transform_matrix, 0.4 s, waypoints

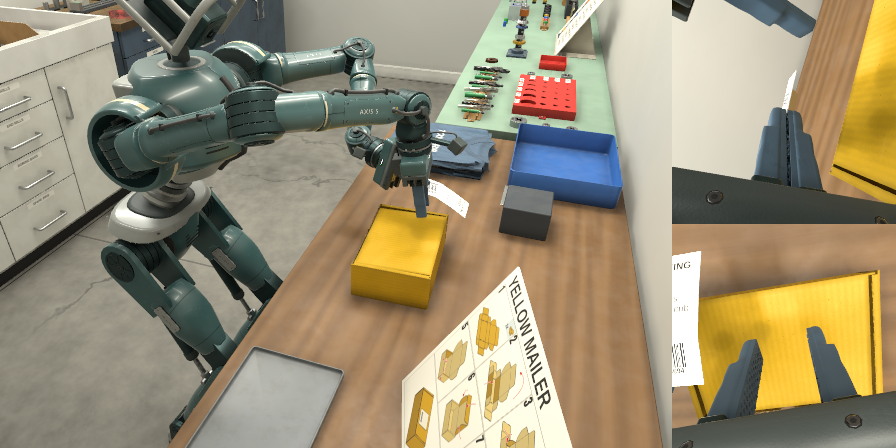R 577 -33 177, 19 1 -98, 11 -99 1, 36. L 555 75 168, 86 -48 -14, -21 -9 -97, 0. Base. Camera 737 -983 746, -29 79 -54, 94 34 0
right matrix: 0.975 0.110 0.195 0.577 0.110 -0.994 0.012 -0.033 0.195 0.010 -0.981 0.177; gripper: 0.036
left matrix: -0.457 -0.214 0.864 0.555 -0.870 -0.093 -0.483 0.075 0.184 -0.972 -0.143 0.168; gripper: 0.000
base: 0.000 0.000 0.000

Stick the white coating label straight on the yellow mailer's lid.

right matrix: 0.978 0.052 0.201 0.581 0.052 -0.999 0.005 -0.034 0.201 0.006 -0.980 0.178
left matrix: -0.434 -0.331 0.838 0.502 -0.884 -0.025 -0.467 -0.020 0.175 -0.943 -0.282 0.153
